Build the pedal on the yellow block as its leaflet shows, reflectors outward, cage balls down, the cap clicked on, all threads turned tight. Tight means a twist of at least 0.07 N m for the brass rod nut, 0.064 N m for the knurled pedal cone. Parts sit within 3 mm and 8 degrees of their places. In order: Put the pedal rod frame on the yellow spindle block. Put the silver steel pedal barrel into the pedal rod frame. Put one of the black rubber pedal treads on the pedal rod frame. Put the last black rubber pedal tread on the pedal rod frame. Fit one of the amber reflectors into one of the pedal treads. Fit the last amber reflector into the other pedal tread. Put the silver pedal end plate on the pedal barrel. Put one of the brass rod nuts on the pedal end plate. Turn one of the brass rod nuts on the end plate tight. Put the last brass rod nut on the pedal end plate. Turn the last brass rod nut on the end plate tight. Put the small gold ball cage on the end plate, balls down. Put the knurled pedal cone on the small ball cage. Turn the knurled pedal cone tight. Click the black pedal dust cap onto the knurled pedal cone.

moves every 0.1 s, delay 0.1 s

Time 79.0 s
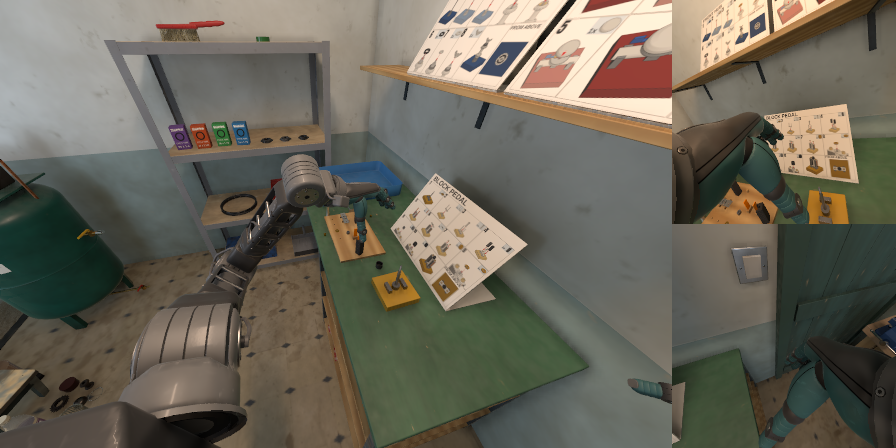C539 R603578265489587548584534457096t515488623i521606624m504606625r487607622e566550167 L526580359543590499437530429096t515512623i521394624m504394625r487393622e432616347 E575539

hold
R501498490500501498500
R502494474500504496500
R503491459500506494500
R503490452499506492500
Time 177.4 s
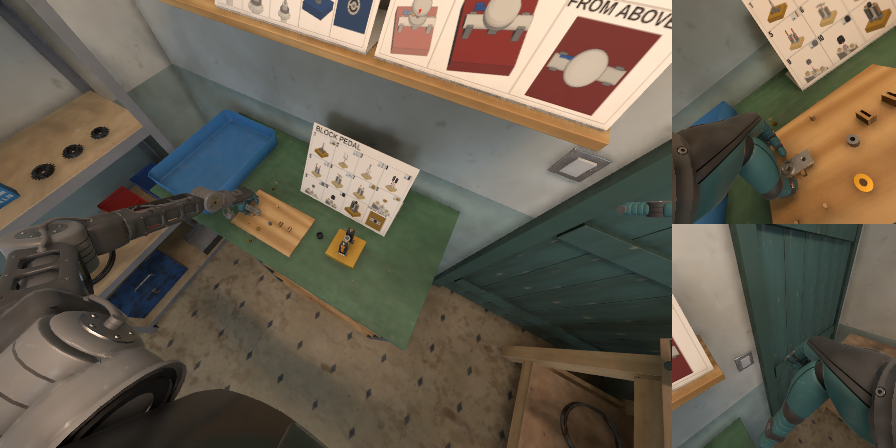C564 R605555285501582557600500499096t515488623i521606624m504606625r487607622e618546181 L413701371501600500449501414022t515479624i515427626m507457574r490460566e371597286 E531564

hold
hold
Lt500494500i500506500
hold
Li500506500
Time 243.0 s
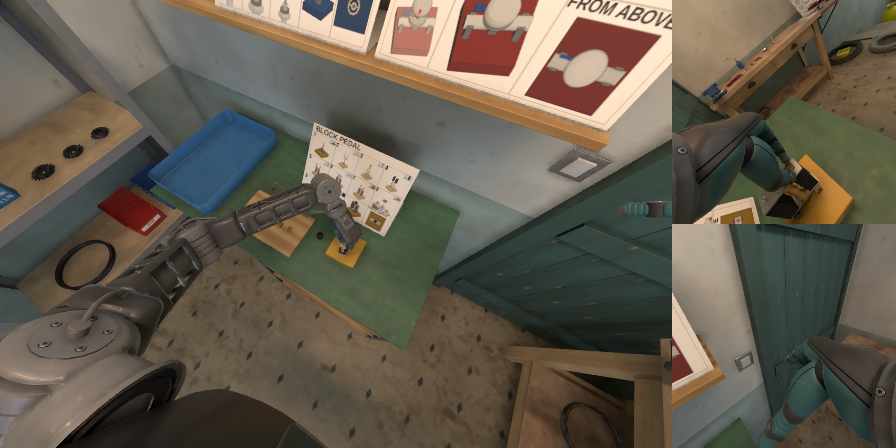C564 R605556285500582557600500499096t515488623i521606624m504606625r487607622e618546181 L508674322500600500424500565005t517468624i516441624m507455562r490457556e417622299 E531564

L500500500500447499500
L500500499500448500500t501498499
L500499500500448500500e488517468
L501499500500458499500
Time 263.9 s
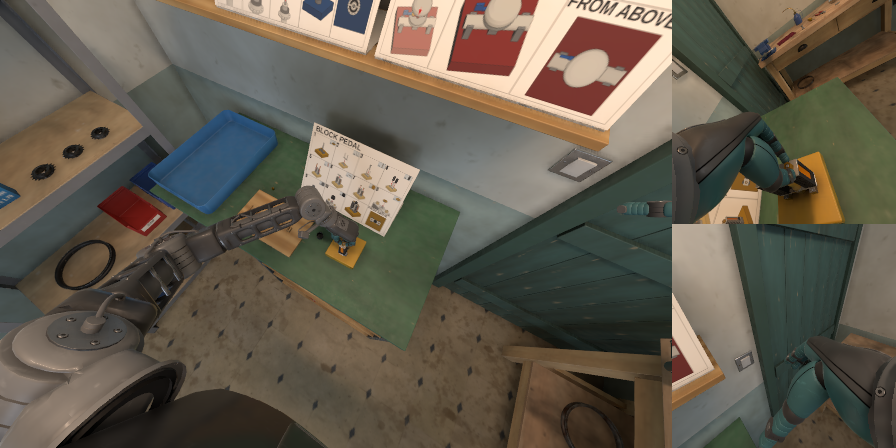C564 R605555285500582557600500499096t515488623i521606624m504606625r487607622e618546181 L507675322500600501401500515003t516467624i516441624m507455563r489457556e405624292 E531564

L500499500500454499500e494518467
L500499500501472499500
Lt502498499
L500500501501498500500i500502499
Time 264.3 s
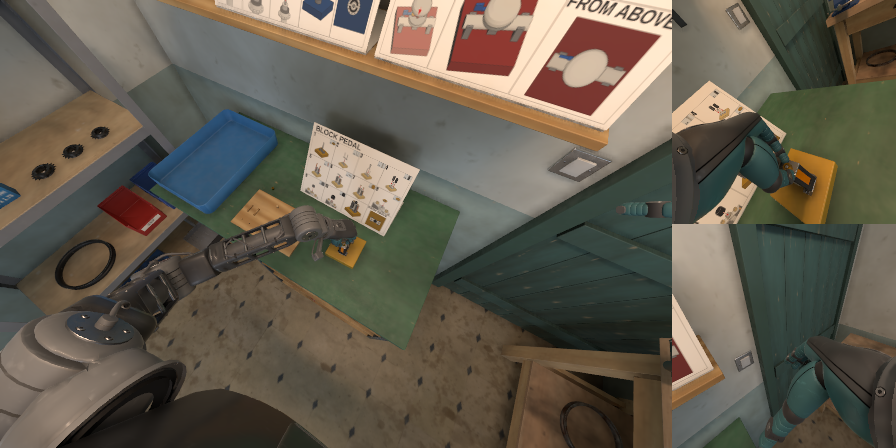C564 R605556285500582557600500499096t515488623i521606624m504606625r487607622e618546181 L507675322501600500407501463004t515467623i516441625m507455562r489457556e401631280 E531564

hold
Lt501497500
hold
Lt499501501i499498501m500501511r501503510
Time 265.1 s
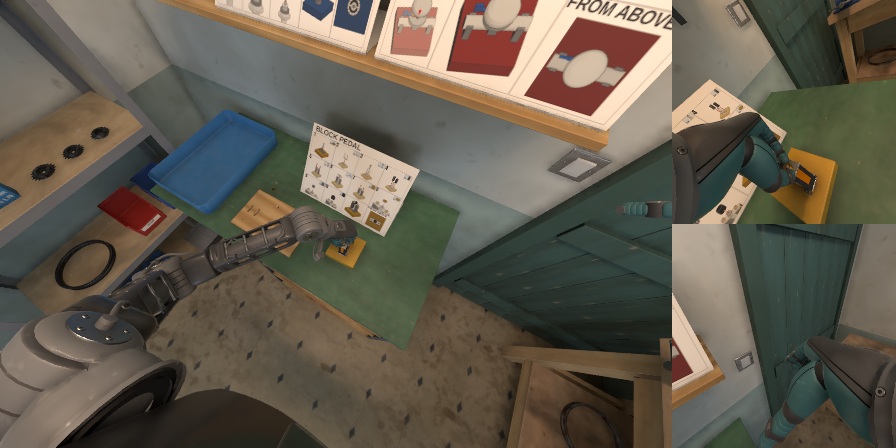C564 R605556285501582557600500499096t515488623i521606624m504606625r487607622e618546181 L507675322500600500407500464002t516466623i516442624m507456570r490460563e401631280 E531564

L500500500500520500500i501507498m500500497r500500497
L500500500500540500500t501492498m500500497r500499497
L500500501500550500500i501507498e512483533
L501500500500553500500t501492498m500500497r500499497
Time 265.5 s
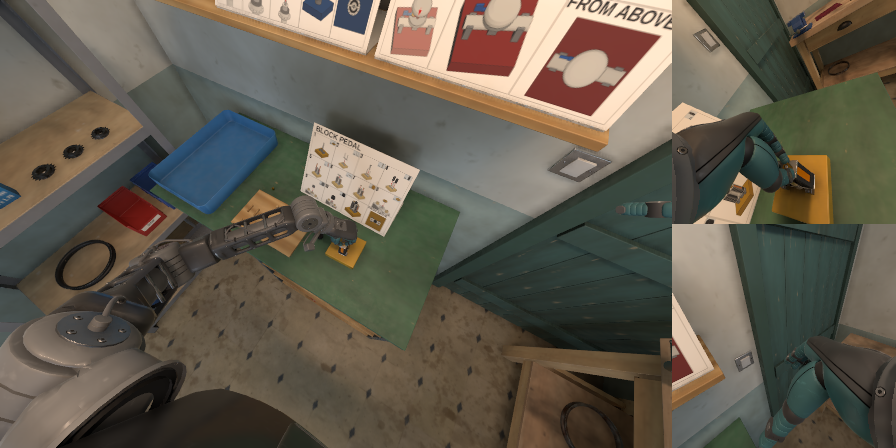C564 R605556285501582557600500499096t515488623i521606624m504606625r487607622e618546181 L507675322499600501400499502000t516465623i516443624m507456567r490459559e401626287 E531564

L502500499499555500500
L501500500499557500500
L501500499499558500500t498492498i501508498m500499498r500499499
L501500499499557501500
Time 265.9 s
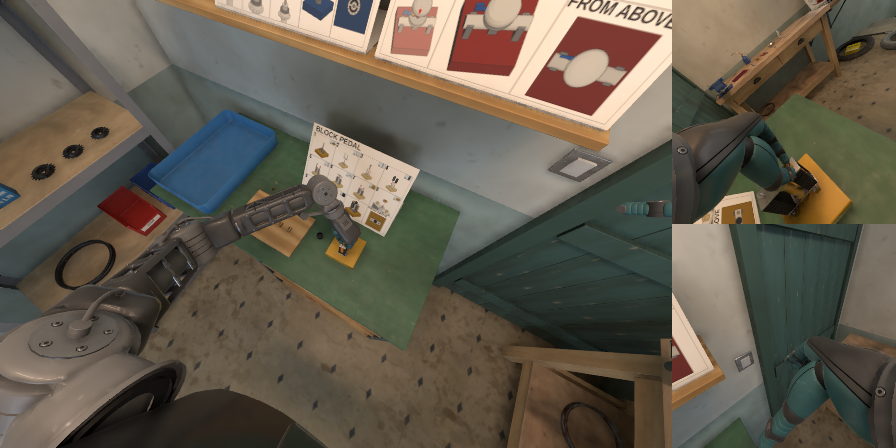C564 R605555285501582557600500499096t515488623i521606624m504606625r487607622e618546181 L508674321500600500443500582000t518465623i516443624m507456564r490458557e419620301 E531564

L501500499499540501500
L501500499500517501500
hold
L500500499500501500500
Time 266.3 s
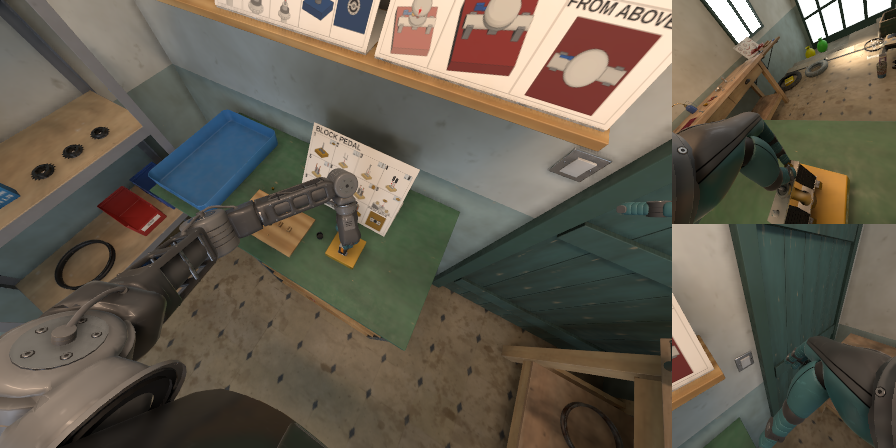C564 R605555285501582557600500499096t515488623i521606624m504606625r487607622e618546181 L508674321500600500475500597001t518465624i516443625m507455563r490457556e428618305 E531564

hold
hold
Lt499496499i501503499
L500500500500499500500t500501500i500499500
L500500500500483500500t500502500i500497500
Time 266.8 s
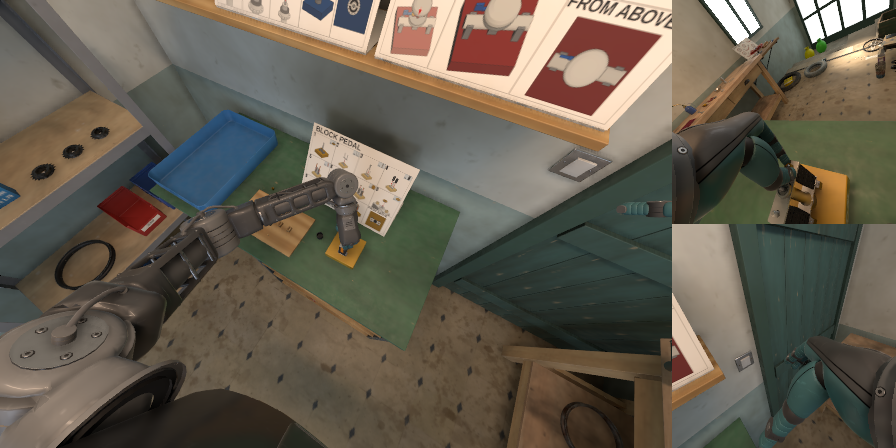C564 R605555285501582557600500499096t515488623i521606624m504606625r487607622e618546181 L508674321500600500475500597002t518466624i516443625m507455563r490457556e428618305 E531564

L500501500500460500500
L499501499500447500500
L499500500500444499500
L500500500500444499500
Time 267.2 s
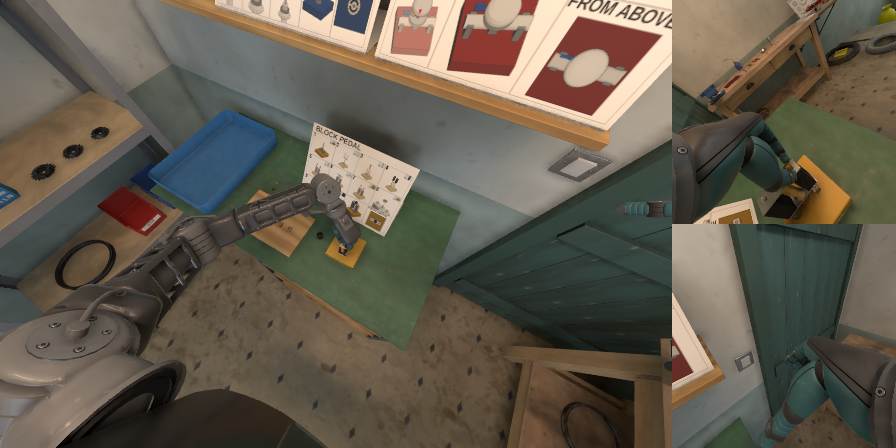C564 R605555285500582557600500499096t515488623i521606624m504606625r487607622e618546181 L508674321499600500418500558005t518468624i516441625m507455563r490457556e412622297 E531564

L500500500500446499500e467512469
L500500500500447499500e480520462
L500500500500448500500t499500500i500498500m500499503r500501504
L500499501500458500500t498501500i499498500m500500505r500502506e498520468
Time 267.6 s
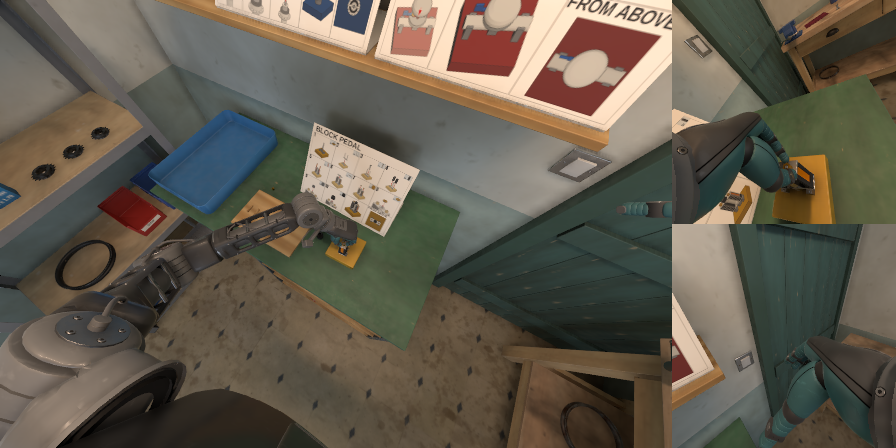C564 R605556285500582557600500499096t515488623i521606624m504606625r487607622e618546181 L507675321499600499402499482005t518468624i516440625m507455564r490458557e402629283 E531564

L500499501501478499500m500501504r500501505
Lt498501500m500503505r500501505
Li500499500m499502504
Lm499501504r500501503
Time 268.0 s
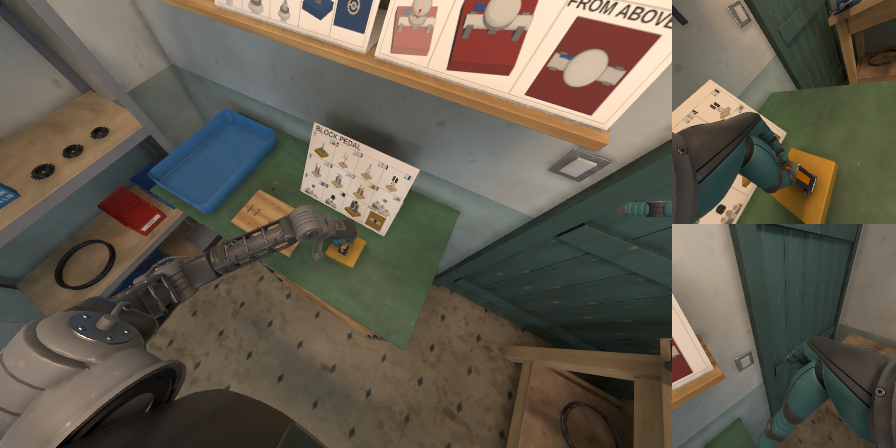C564 R605555285500582557600500499096t515488623i521606624m504606625r487607622e618546181 L507674322500600500407500463006t515468624i515438625m507458570r490460564e402632278 E531564

L500501500500505500500m499499504r500500502
L500501500500517501500
L499501501500527501500m500499502
L499500502501530500500
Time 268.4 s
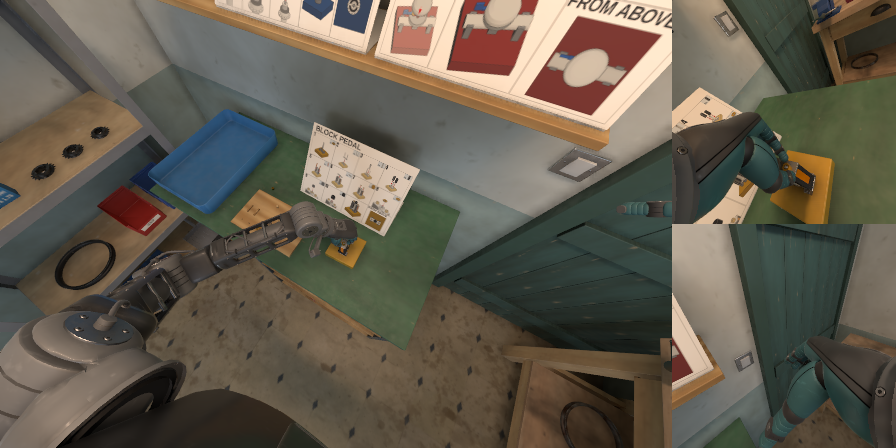C564 R605555285501582557600500499096t515488623i521606624m504606625r487607622e618546181 L507675322499600500401499485007t515469624i516437625m506457574r490460566e402628284 E531564

L499500500500524500500
L500501500500512500500
hold
hold
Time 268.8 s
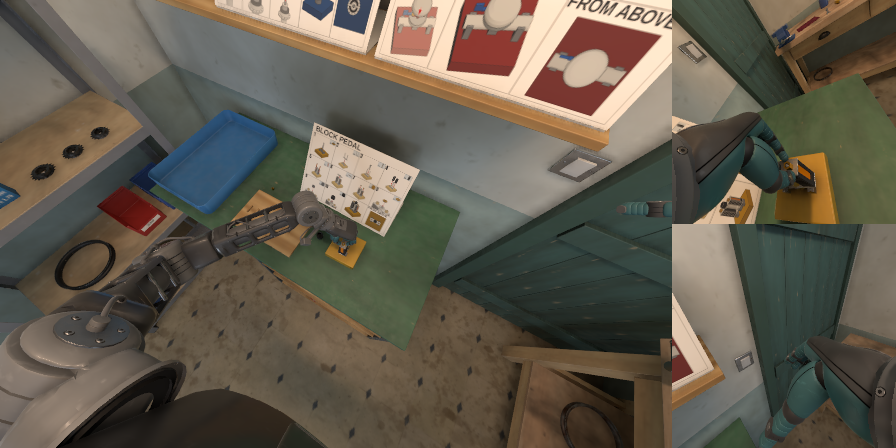C564 R605555285501582557600500499096t515488623i521606624m504606625r487607622e618546181 L507675322500600501400500507007t515469624i516438625m506457574r490460566e402626288 E531564

Li500500501
L500500500t500496501i500502501
Lt500496500i500503500
Lt500495500i500505500
Li501506500
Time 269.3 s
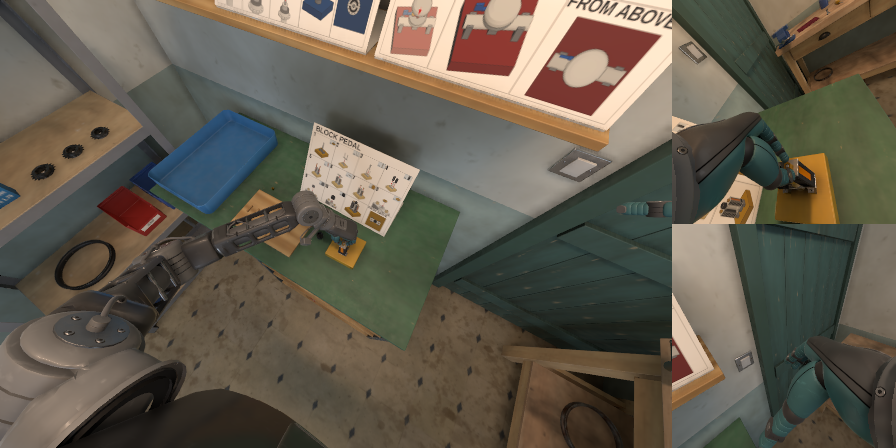C564 R605555285501582557600500499096t515488623i521606624m504606625r487607622e618546181 L507674322500600501400500507003t515466625i516439626m506457574r490460566e402626288 E531564

Lt500499500i501506500
Li501508499
Lt500497499
Lt500492498i501508497m500500499r500500499
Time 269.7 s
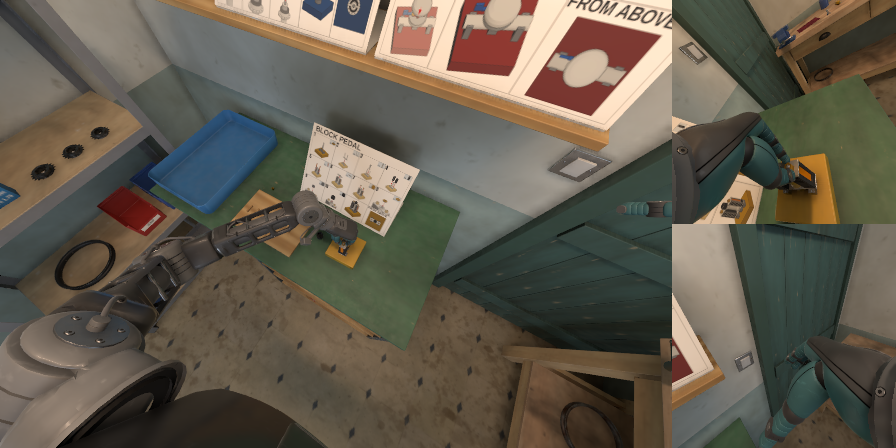C564 R605555285501582557600500499096t515488623i521606624m504606625r487607622e618546181 L507674322500600501400500507002t515466625i516443627m506457574r490460566e402626288 E531564

Lt501487496i502512495m500500497r500500497
Lt501484495i502516494
Lm500500497r500500497
Lm500500497r500500497
Li503514495m500500497
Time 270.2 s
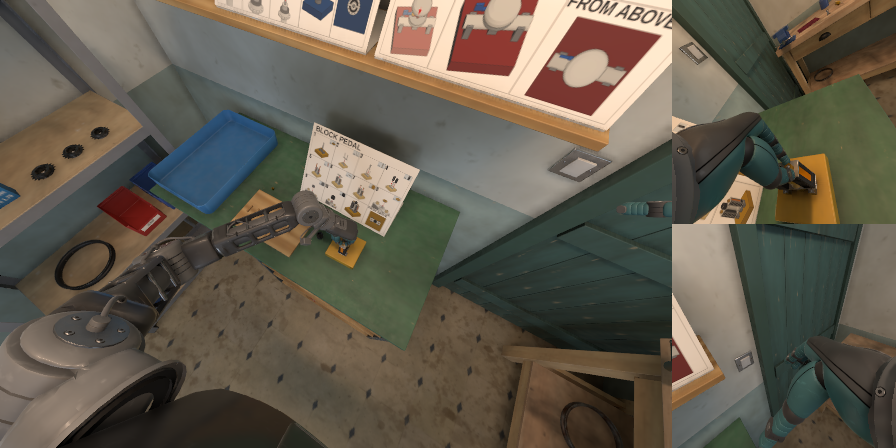C564 R605555285501582557600500499096t515488623i521606624m504606625r487607622e618546181 L507674322500600501400500507000t515465625i516444626m506456570r490460562e402626288 E531564

L499501500499503500500m500500497r500500497
L499501499499511500500
L499501499500517500500m500500497r500499497
L499501499500518500500
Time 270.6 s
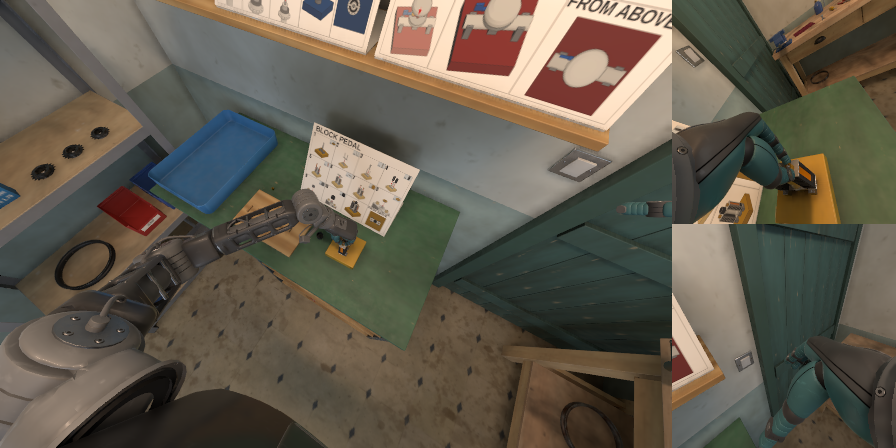C564 R605555285501582557600500499096t515488623i521606624m504606625r487607622e618546181 L507674322501600500401501514000t515465625i517444626m506456567r490460559e403625289 E531564

L500501498500519500500i501514494m500500497r500499498
L500501498500520500500
L500500499500516501500
L500500499500508501500m500499498r500499499
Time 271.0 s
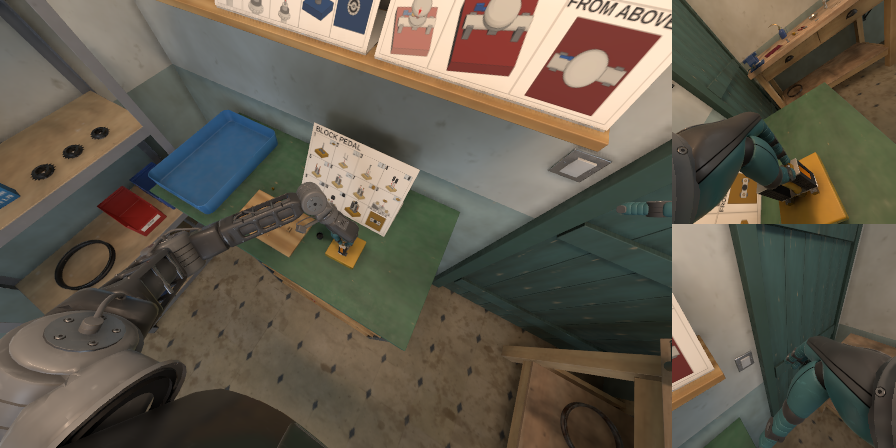C564 R605555285501582557600500499096t515488623i521606624m504606625r487607622e618546181 L507674322501600500409501542000t517465625i516444626m506456564r490458557e407624293 E531564

hold
hold
Lt499491497i501508497
Lt500499500i500501500m500501501
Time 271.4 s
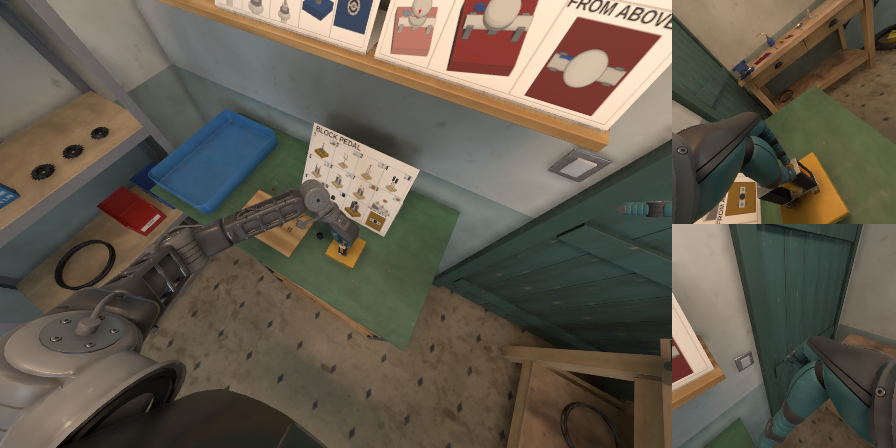C564 R605555285501582557600500499096t515488623i521606624m504606625r487607622e618546181 L507674322501600500412500548001t517465625i516443626m506455562r490457556e409624295 E531564

Lt500502500i500498500
Lt500504500i499496500
Lt500505499i500494499m500500502r500501502
Lt499504499m500500505r500501505
Lt499501500i500497500m500500504r500501505
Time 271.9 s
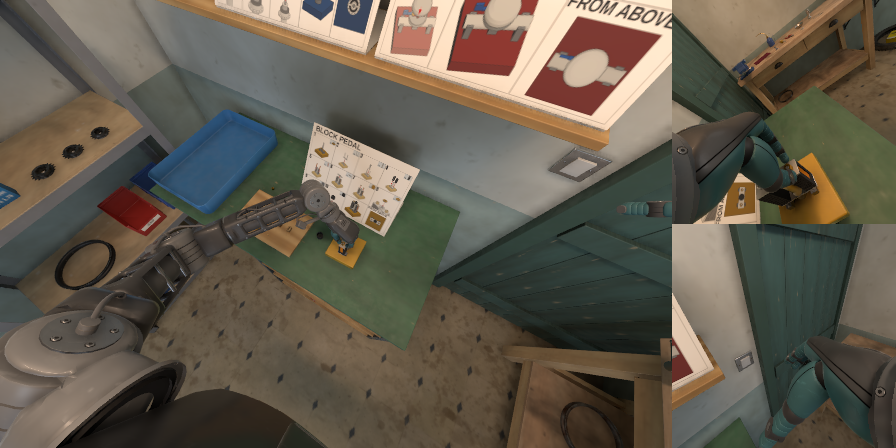C564 R605555285501582557600500499096t515488623i521606624m504606625r487607622e618546181 L507674321500600500412500548008t517470624i516439625m506456565r490458557e409624295 E531564

Lt498499500m500500507r500501506
Lt499498500r500501505
Lm500500505r500501504
hold
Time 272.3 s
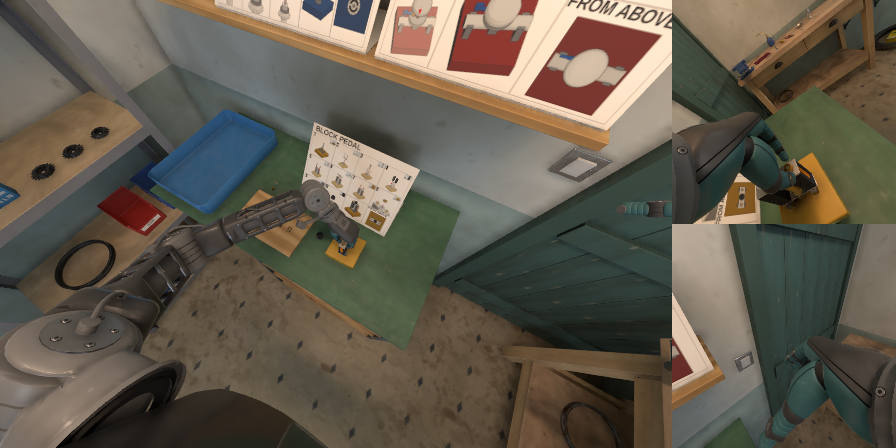C564 R605555285501582557600500499096t515488623i521606624m504606625r487607622e618546181 L507674322501600500412500548008t515469624i516437626m506456573r490460565e409624295 E531564

Lr500500501
Lm500500501
L500500500500494500500
L499500501500481500500
L498501501500478500500
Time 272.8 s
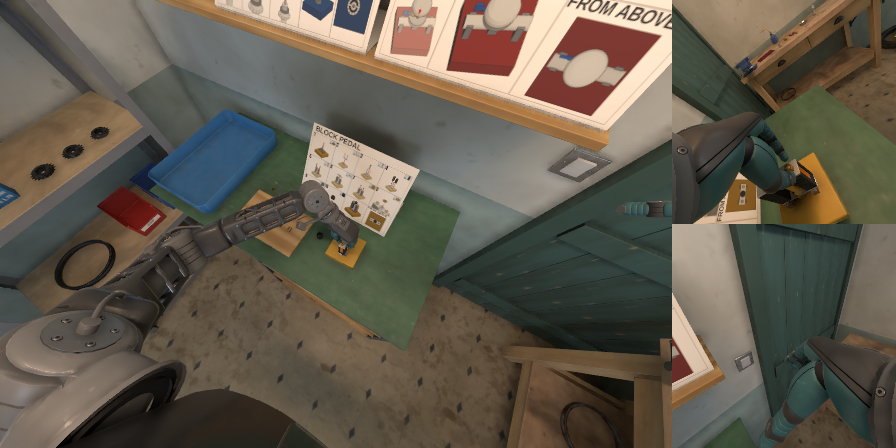C564 R605555285501582557600500499096t515488623i521606624m504606625r487607622e618546181 L507674322500600500409500541008t515469624i516437626m506457574r490460566e408624294 E531564

L499500500500487499500
hold
L500500500500500500500
hold
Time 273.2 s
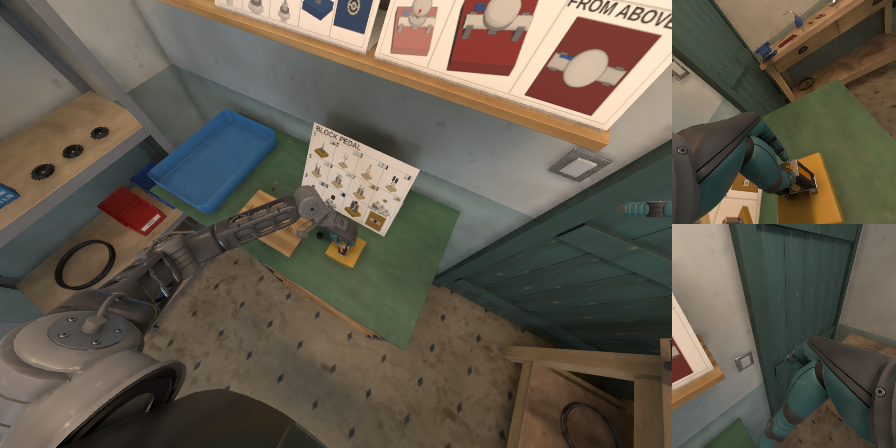C564 R605555285500582557600500499096t515488623i521606624m504606625r487607622e618546181 L507674322501600500403501525008t515469624i516437626m507457574r490460566e404624291 E531564

L500500500
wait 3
Lt500495500i500505500
hold
Li500506500
Lt499500500i501506500
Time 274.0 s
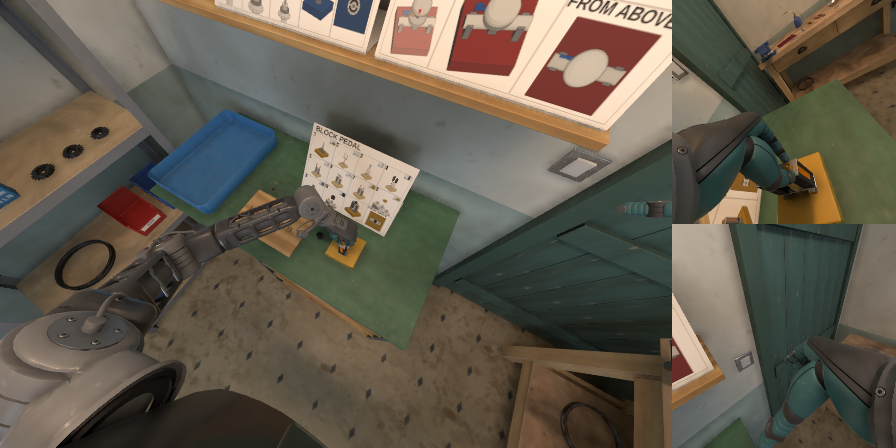C564 R605555285501582557600500499096t515488623i521606624m504606625r487607622e618546181 L507674322501600500403501525002t515466624i516441626m506457574r490460566e404624291 E531564

Li501506500
Lt500497499i501504499
Lt501490497i501507497m500500498r500500499
Lt502485496i502512495m500500497r500500497
